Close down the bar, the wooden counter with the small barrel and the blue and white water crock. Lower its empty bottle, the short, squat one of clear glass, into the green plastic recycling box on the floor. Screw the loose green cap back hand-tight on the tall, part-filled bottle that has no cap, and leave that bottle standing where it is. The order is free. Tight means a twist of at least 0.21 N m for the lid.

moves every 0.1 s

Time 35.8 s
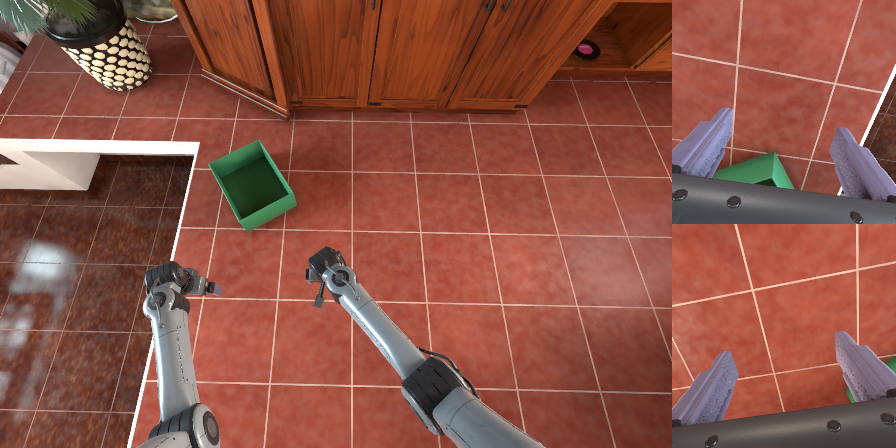C569 R492737295500600500400500503094e542646228 L394734286500600500400500503094e434651209 E501569

hold
E493490
E477466
E458437
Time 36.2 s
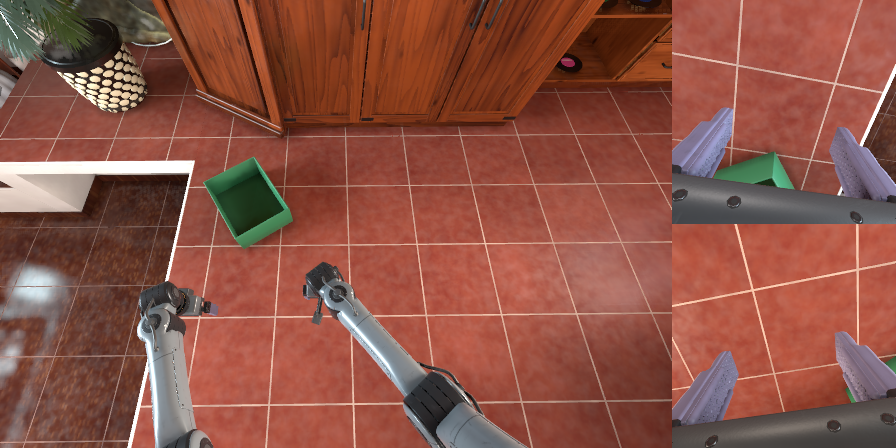C565 R489738293500600500400500498094e543647229 L392736279500600500400500498094e435652205 E498564

E445419
E447422
E464447
hold
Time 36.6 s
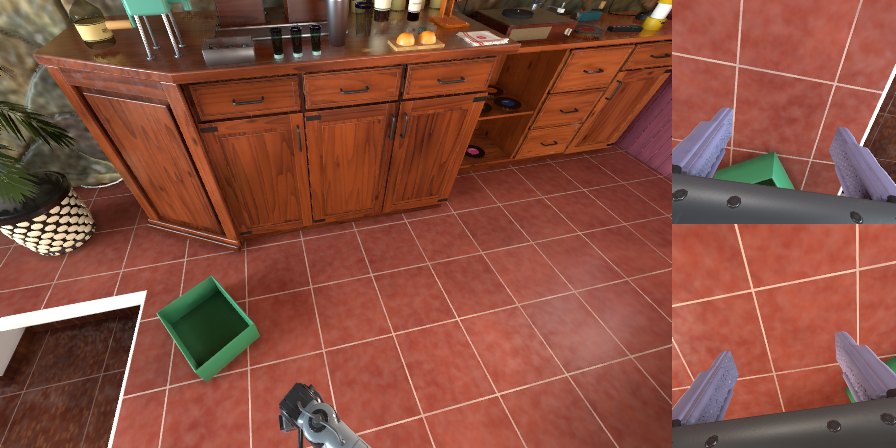C548 R478742286500600500402500479094e543652233 L386740253500600500402500479094e442657189 E487548

hold
hold
hold
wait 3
R500497500 L500497500
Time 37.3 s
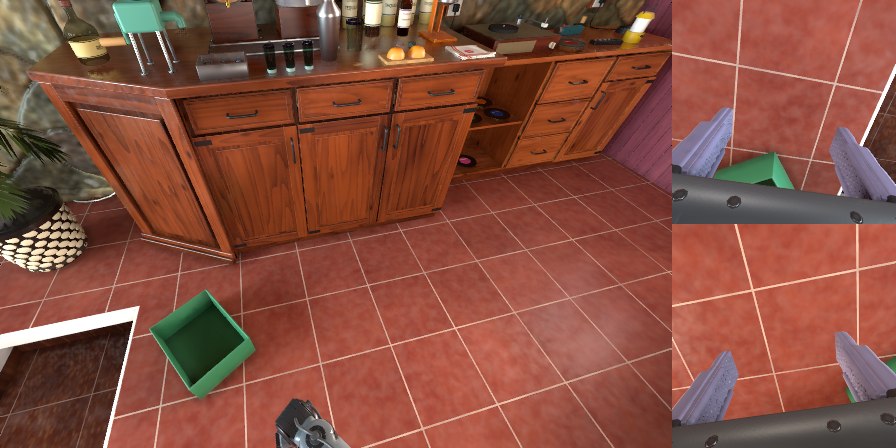C546 R477743285500600500403500476094e543653234 L385741250500600500403500476094e443658187 E486546

R500492500e500492500 L500492500e500492500
R500487500e499484501 L500487500e500485500
R500482500e499480501 L500482501e499480500
R500477500e501480499 L500477501e500480500
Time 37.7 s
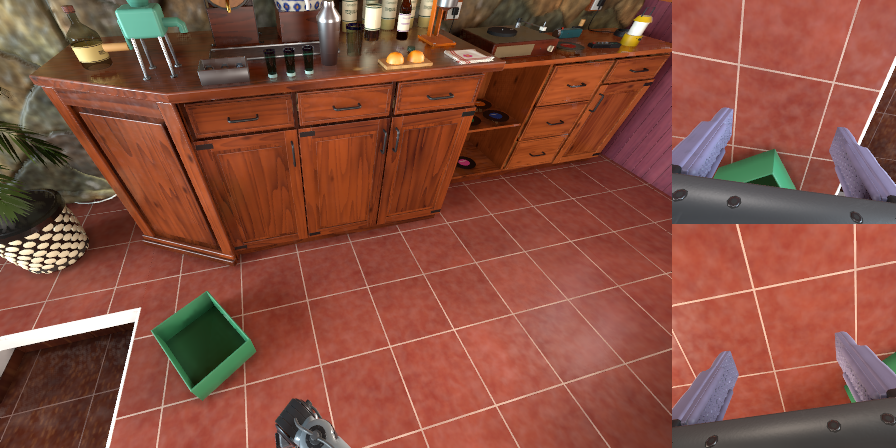C546 R477743285500600500403500476094e543652234 L385741250500600500403500476094e443656187 E486546

R500474500e502480498 L500474500e502479499
R500476500e501480499 L500476499e501480499
R501479500e500480500 L500479499e500480500
R500480500e500480500 L500480500e500480500
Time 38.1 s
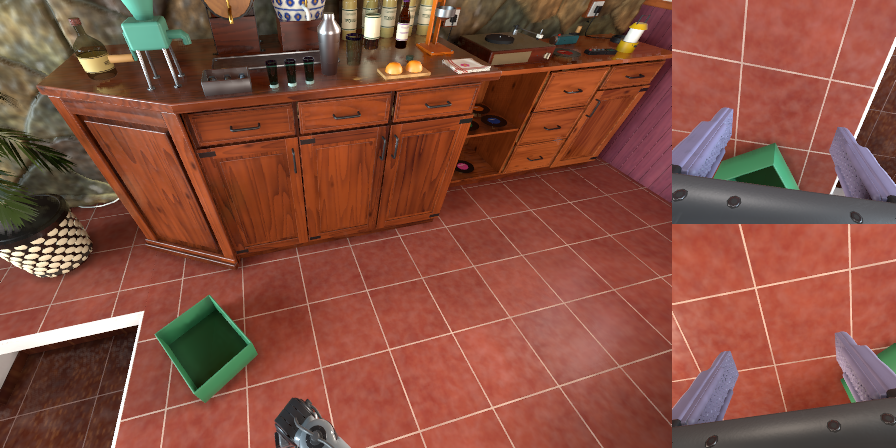C546 R477741285500600500403500476094e544653233 L385739250500600500403500476094e444658187 E486546

R500481500e500480501 L500481500e500480500
R500480500e500480501 L500481500e500480500
R500480500e500480500 L500480500e500480500
R500481500e499480500 L500481500e500480500
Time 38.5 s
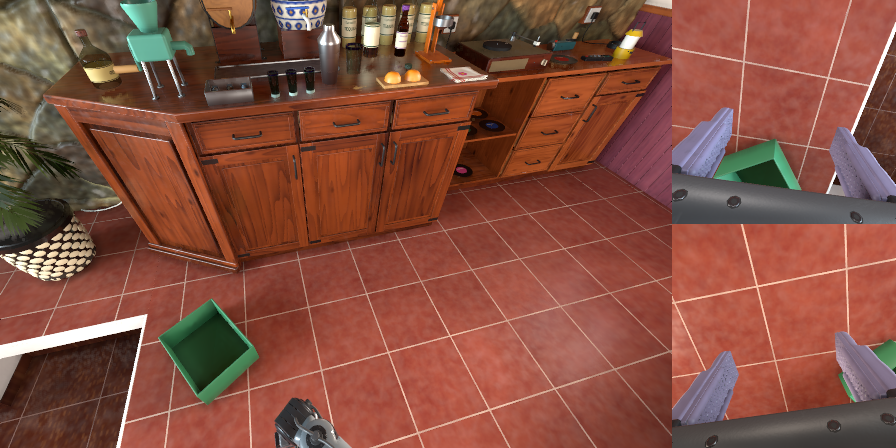C546 R477741285500600500403500476094e544652233 L385739250500600500403500476094e444657187 E486546

R500481500e499480500 L500481500e500480500
R500480500e500480500 L500480500e500480500
R500481500e500480500 L500480500e500480500
R500481500e500480500 L500481500e500480500
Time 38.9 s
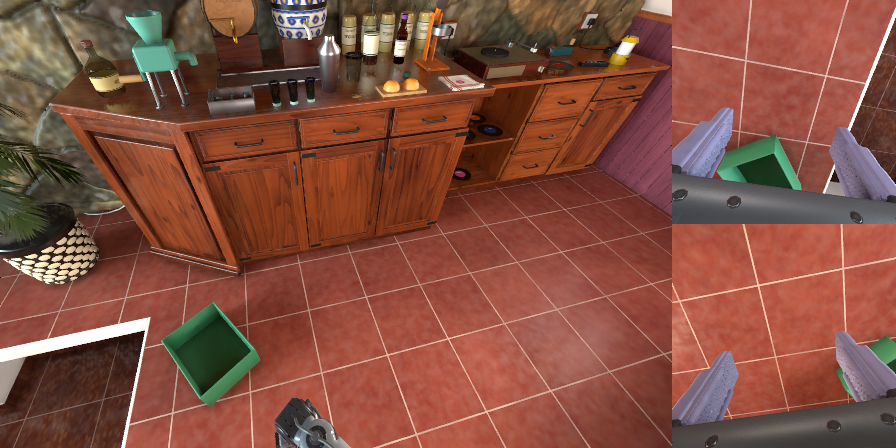C546 R477741285500600500403500476094e544653233 L385739250500600500403500476094e444658187 E486546

R500479500e500480500 L500480500e500480500
R500480500e500480500 L500480500e500480500
R500482500e499480501 L500481500e500480500
R500484500e498479502 L500485500e499480501
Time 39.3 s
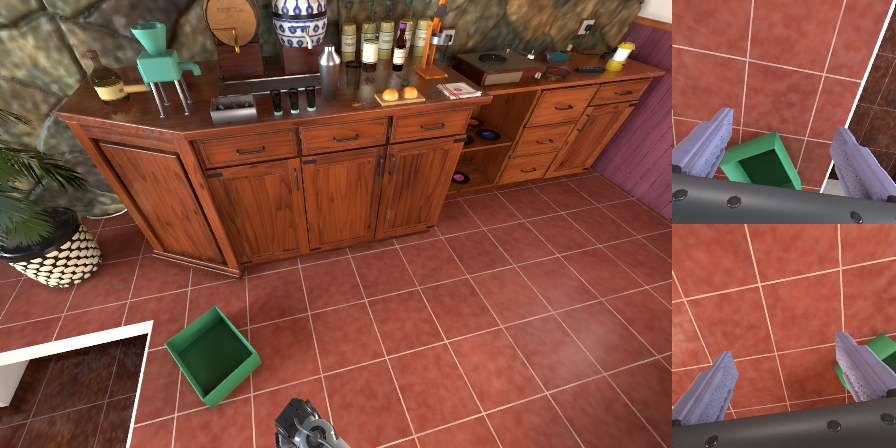C546 R477742285500600500403500476094e544653233 L385739250500600500403500476094e444658187 E486546

R500489500e498482502 L500489500e498483501
R500495500e498491501 Le499491500
hold
hold
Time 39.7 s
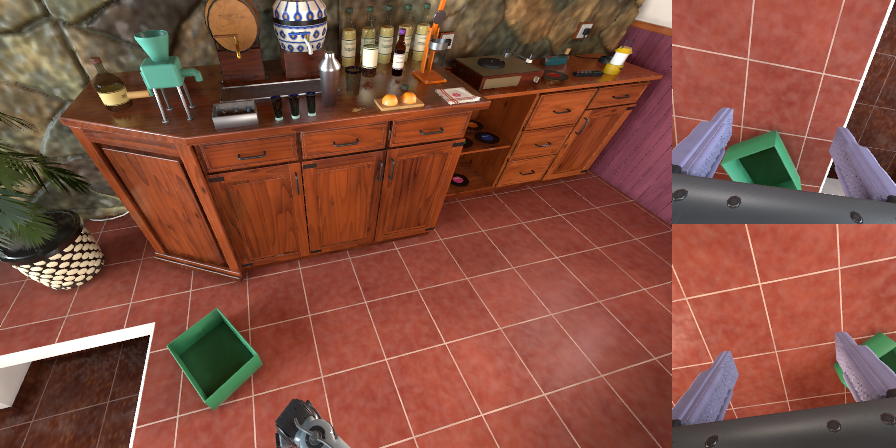C546 R477743285500600500403500476094e543653234 L385741250500600500403500476094e443658187 E486546

L500499500
hold
hold
R500497500 L500497500
R500492500e500492500 L500491500e500492500
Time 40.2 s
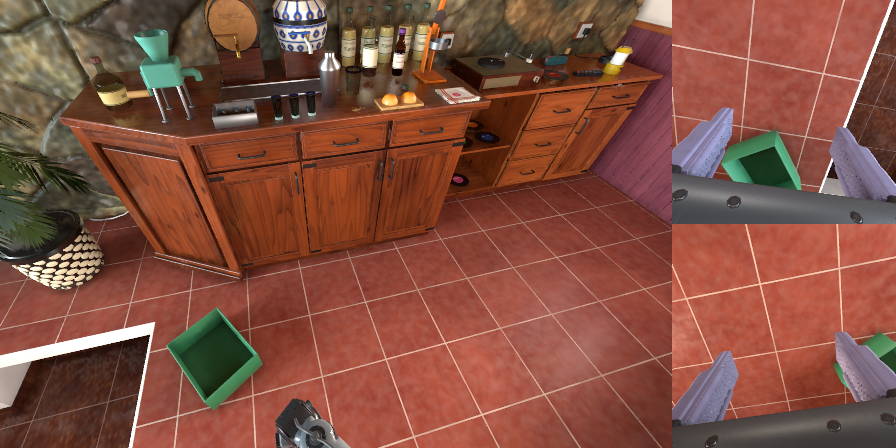C546 R477743285500600500403500476094e543653234 L385741250500600500403500476094e443658187 E486546

R500485500e499483501 L500485500e500484500
R499480501e500479500 L499480501e500479500
R499475501e502480499 L500475501e501480499
R500475500e502481499 L500475500e501480499
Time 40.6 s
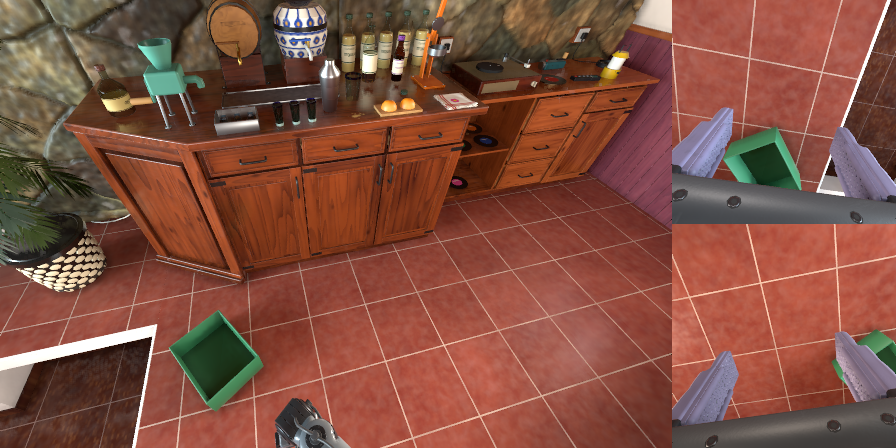C546 R477742285500600500403500476094e543653233 L385740251500600500403500476094e443658187 E486546

R501478499e501481499 L500478499e501480500
R501481499e500480500 L500481499e500480500
R500481500e500480500 L500481500e500480500
R500480501e500480500 L500480500e500480500
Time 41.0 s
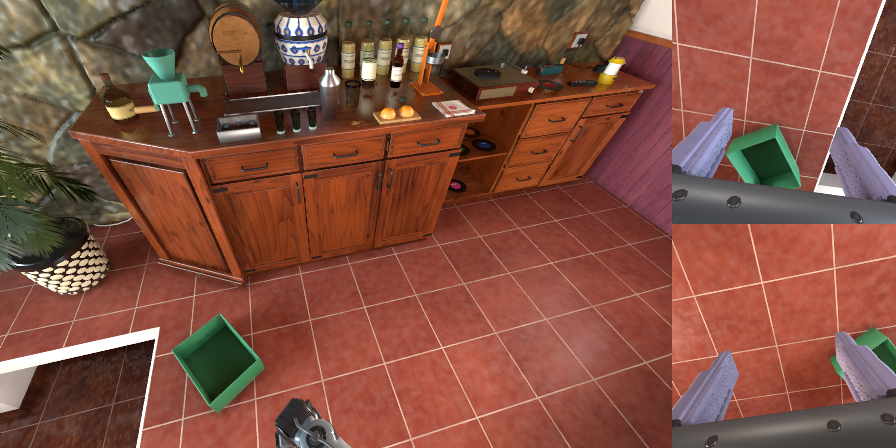C546 R477742285500600500403500476094e544653233 L385739250500600500403500476094e444658187 E486546

R500480500e500480500 L501480500e500480500
R500480500e500480500 L501481500e500480500
R500480500e500480500 L500480500e500480500
R500480500e500480500 L500479500e500480500
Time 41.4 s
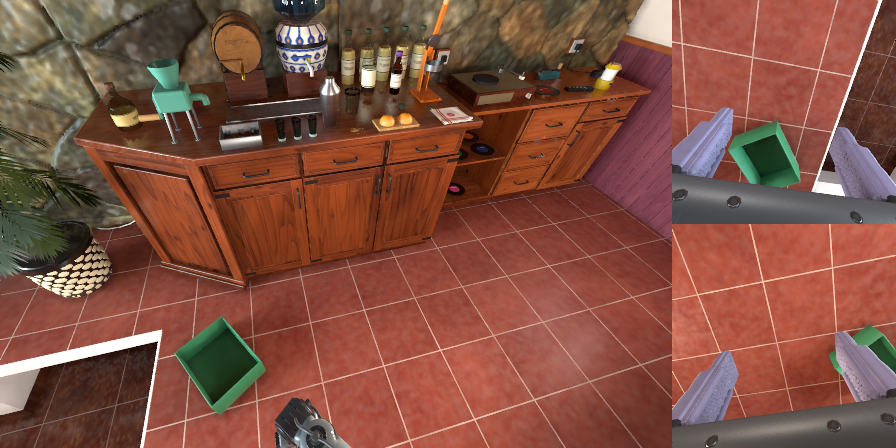C546 R477741285500600500403500476094e544653233 L385739250500600500403500476094e444658187 E486546

R500480500e500480500 L500480500e500480500
R500480500e500480500 L500481500e500480500
R500482500e499480501 L500483500e499480501
R500487500e497479502 L500487500e498480501
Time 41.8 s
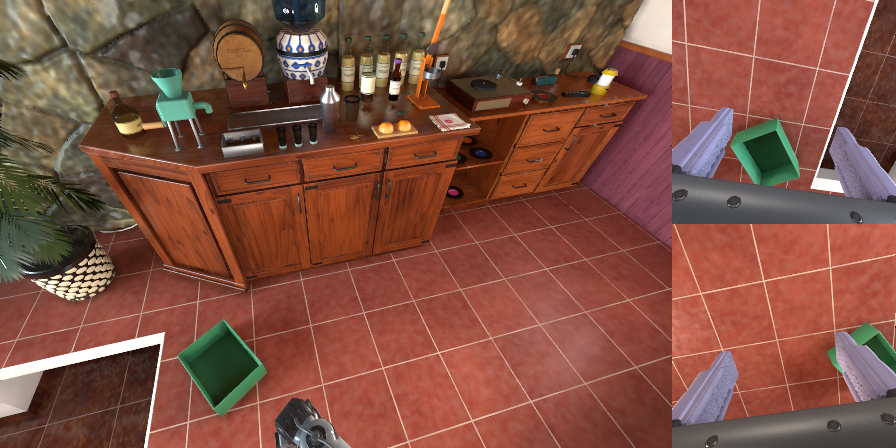C546 R477741285500600500403500476094e543652233 L385739250500600500403500476094e444656187 E486546

R500494500e498487501 L500493500e498488501
hold
L500500500
hold
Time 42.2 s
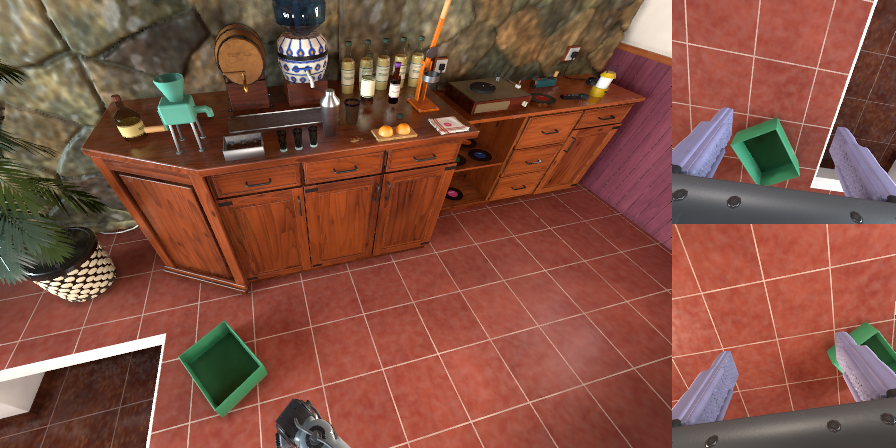C546 R477743285500600500403500476094e543653234 L385741250500600500403500476094e443658187 E486546

hold
R503496508500496499500 L501493510501502501500
R506493516501492499500 L503485521503503502500
R508491524501489498500 L505479531504504503500
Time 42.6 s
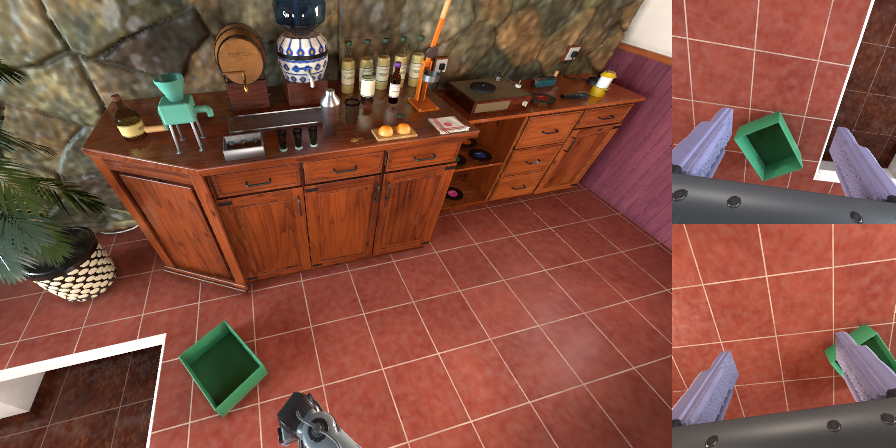C546 R478742288501600501404501471094e543652236 L386738255498600502402499479094e443658188 E486546

R510489526500486498500 L507476535505506504500
R512486530500483498500 L509471539506507504500
R514484533501481497500 L512468541506507504500
R515482536500480497500 L515467542506507504500
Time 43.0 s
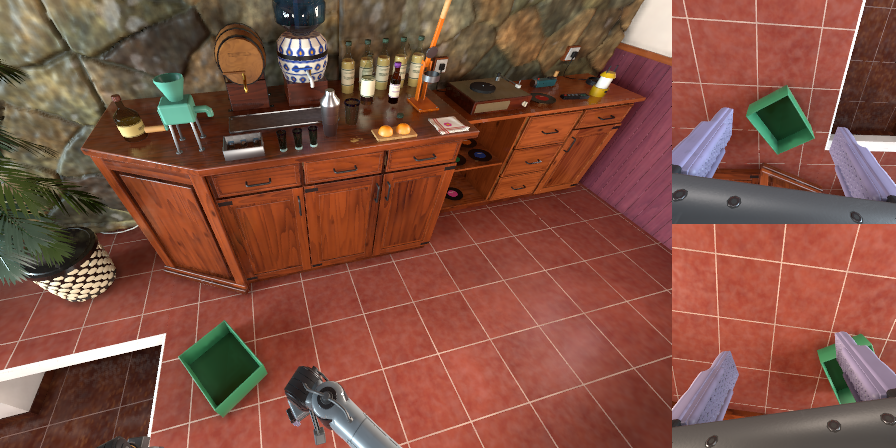C546 R484735303505600502417505444094e545650244 L391724274492599512401494489094e442657190 E486546

R514481536500480497500 L517467541507507504500
R514479535499480497500 L519466539508506504500
R515478533499479497500 L521466537508506504500
R515477533499479497500 L522465537508506504500
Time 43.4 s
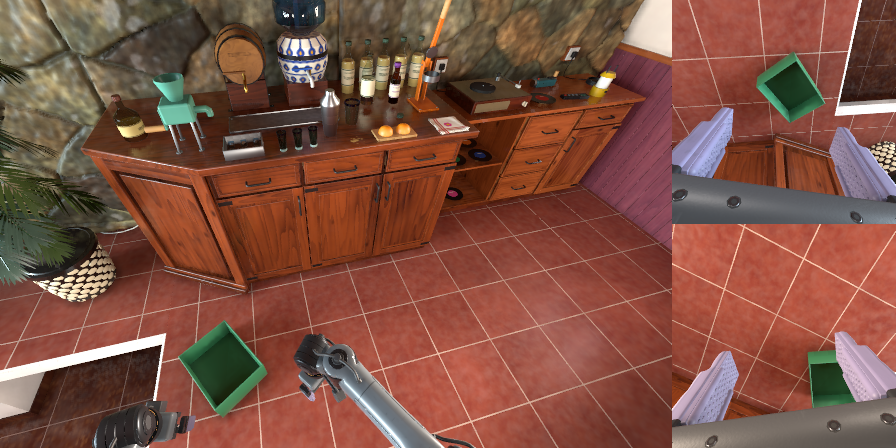C546 R491726318508600503439508421094e546646254 L400709291488596524401488498094e441657193 E486546

R515477533498479497500 L524465536508506503500
R514475532498479498500 L526464534508506503500
R515474531498479498500 L528464532509506503500
R516474529498479498500 L529464531509505502500
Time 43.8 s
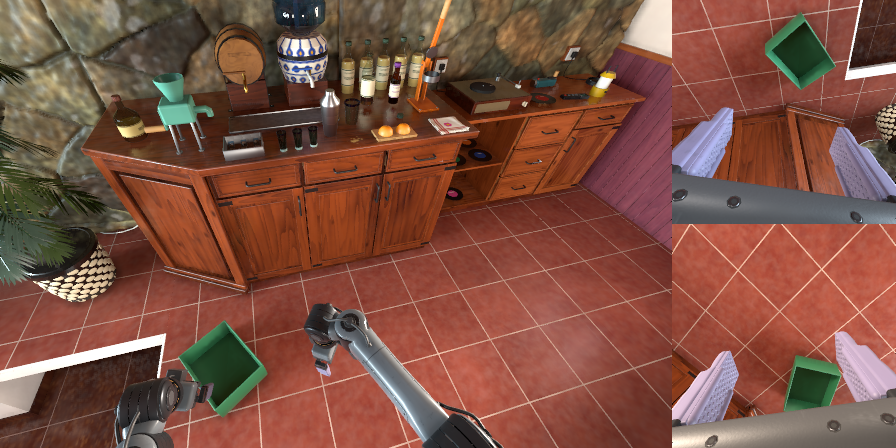C546 R498715332511599503468507405094e546641264 L412693305486592537402483505094e438657197 E486546

R515473530498479499500 L530464530510505501500
R515472529497479499500 L532463528510505501500
R514470527497478498500 L534463526510505501500
R514470526497478499500 L534462525511505501500
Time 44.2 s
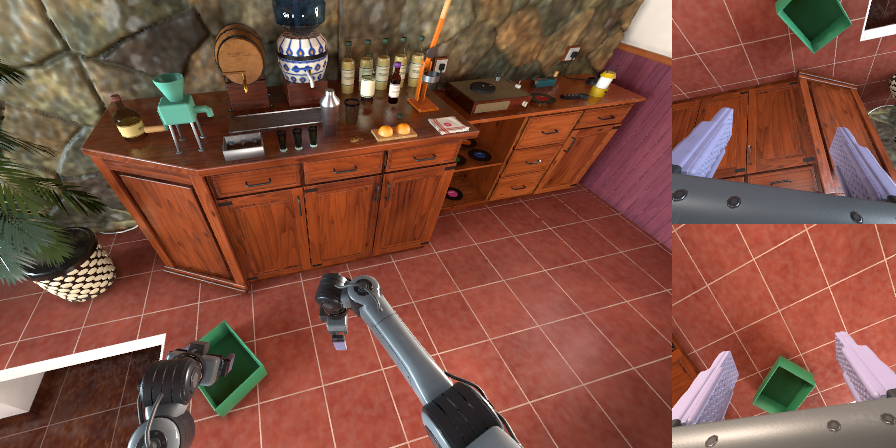C546 R504702345511599503501503400094e547633273 L426676318488584552402480509094e437656202 E486546

R515469526497478499500 L534462523511505500500
R515468524497478500500 L536462521511505499500
R515467523497478500500 L537462520511504498500
R515467522497477500500 L538462518512504498500
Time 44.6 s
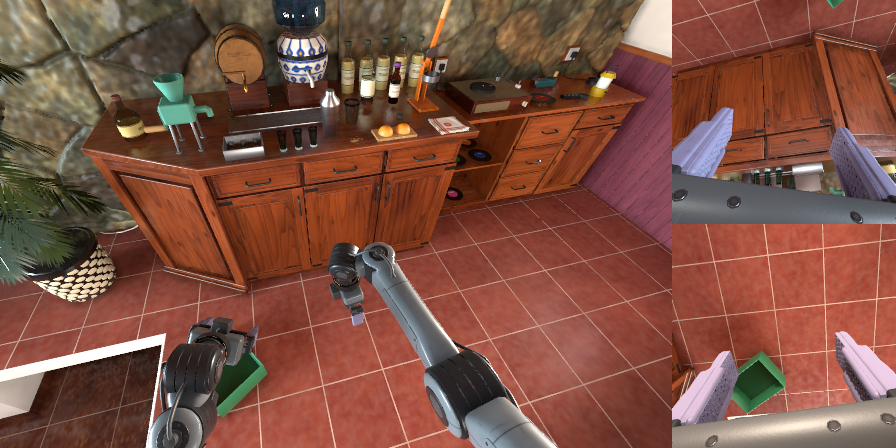C546 R511688355510599502535499406094e547623282 L442660327493575566403480512094e436655207 E486546

R514466522497477501500 L538462517512505497500
R514466520497477501500 L539461515512505496500
R515465519497477501500 L540461514513504495500
R515464518497476502500 L539460513513505494500
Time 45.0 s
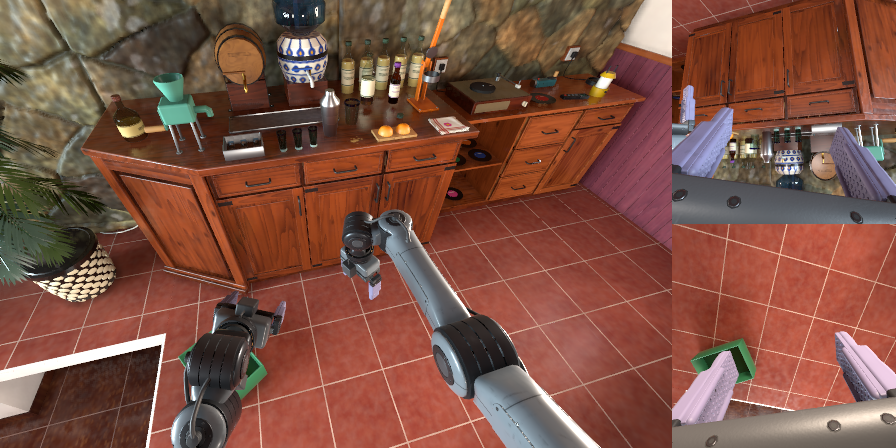C546 R517672364508600501566496425094e549610291 L460642333502561579403483515094e437653213 E486546

R514464516498476502500 L539459512513505493500e520498511
R514464514498476502500 L540459511513505492500e521498510
R513465513498476503500 L538459510513505492500e523498509
R511468512498479503500 L534460510513505492500
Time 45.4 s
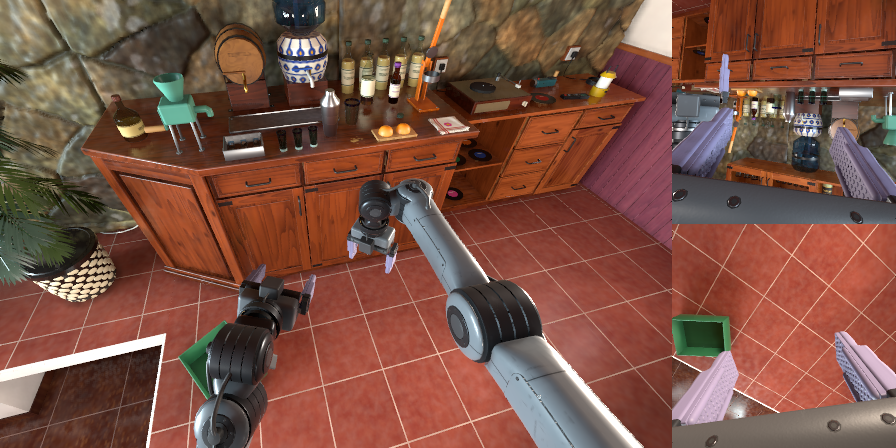C546 R523657370503600501589498455094e552595297 L477624338515543589402492520094e446652218 E486546

R511473509499482502500 L530463509512504491500
R509477506500484502500 L523469507510503492500
R506482505499488502500 L516477505507503494500e510497504
R503490503499494501500 L509487503504502496500e503498502
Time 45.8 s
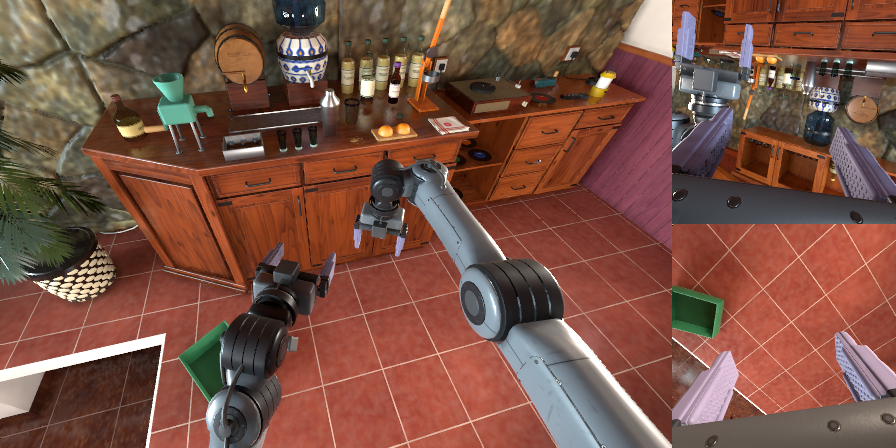C546 R527647373500600500597500474094e555585300 L486612341523530593403500524094e454651220 E486546

hold
hold
hold
hold
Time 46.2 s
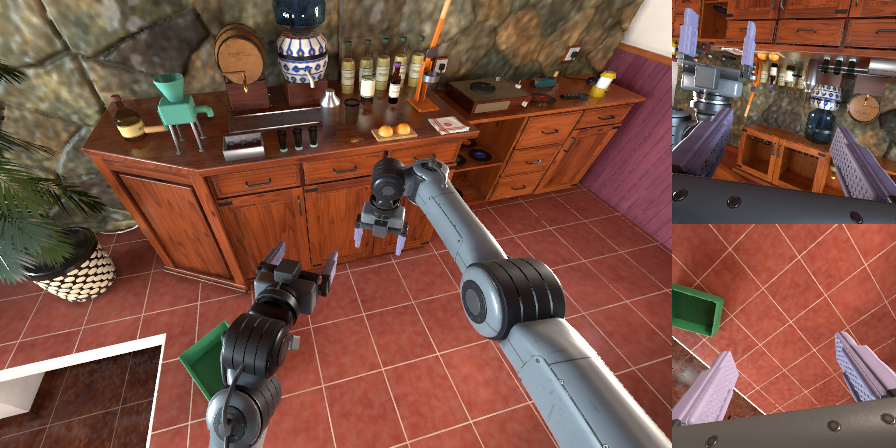C546 R527648373500600500597500475094e555584300 L486612341523529593403500524094e454650220 E486546

B502498500
B504496501
B507492502
B511489502
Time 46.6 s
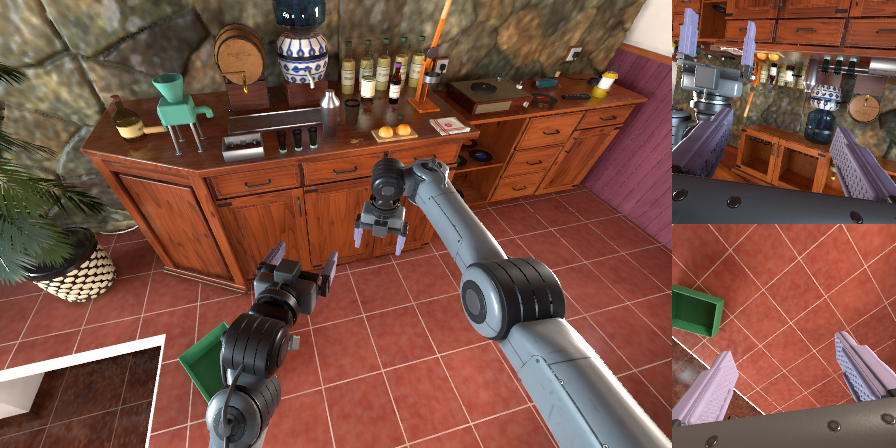C546 R527648373500600500597500475094e555585299 L486612341523529593403500524094e453650220 E486546

B514486503
B517483504
B520480505
B523477505
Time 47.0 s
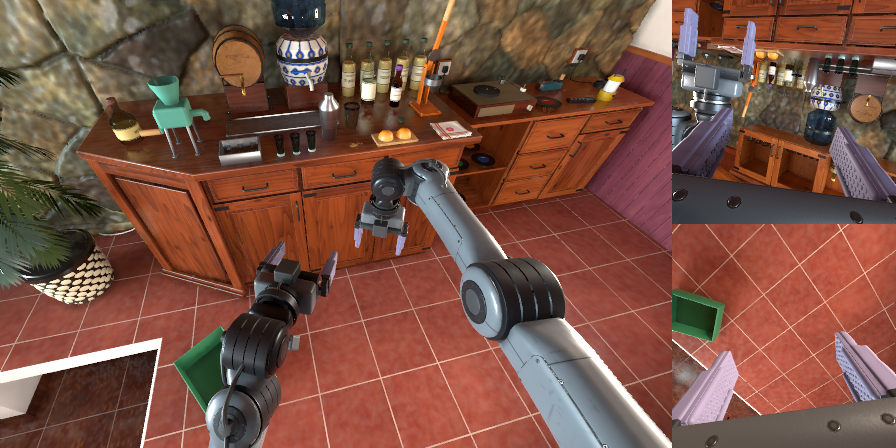C546 R527648373500600500597500475094e555585300 L486612341523529593403500524094e454650220 E486546

B526474505
B528472506
B531469507
B533467507
